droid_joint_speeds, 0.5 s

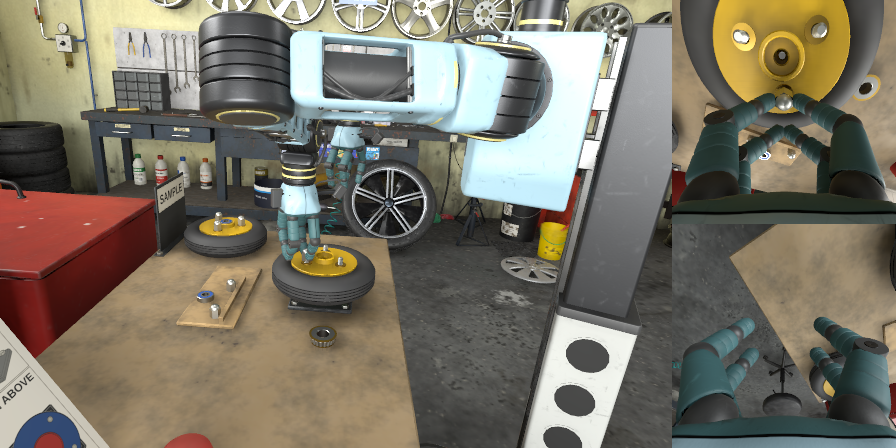R joints 103 47 -108 110 -85 78 153, 445 -166 171, 0 0 -100, 3 100 0, 58, tips 18 -37 131, 19 37 131, -19 37 131, -19 -37 131. L joints 95 48 -112 121 -97 73 -146, 383 150 105, 0 0 -100, -77 64 0, 13, tips 19 15 130, 19 -15 131, -19 -6 128, -19 7 128. Torso joints 723. Base. Camera -8 779 426, 42 -84 -34, -89 -46 5

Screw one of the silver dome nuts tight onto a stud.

[0.00, 0.00, 0.00, 0.00, 0.00, 0.00, 0.00, 0.48, 0.000, 0.000, 0.000, 0.000, 0.000, 0.000, 0.000, 0.000, 0.000, 0.000, 0.000, 0.000, -0.06, 0.09, 0.06, 0.11, -0.06, 0.05, 1.51, 0.82, 0.000, 0.006, 0.001, 0.000, -0.009, 0.001, 0.000, -0.013, 0.002, 0.000, 0.014, 0.002, 0.000, 0.000, 0.000, 0.000]
